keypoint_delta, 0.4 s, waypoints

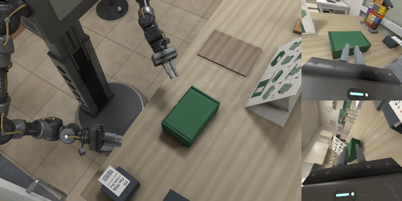R -224 1123 422, 98 13 -15, -19 82 -54, 24. L 13 1098 722, 40 31 -86, -91 0 -42, 16. Base. Camera 1265, -7 88 48, 100 8 0

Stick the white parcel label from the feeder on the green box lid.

R403514428494468473506483509 L500500500 B500500500
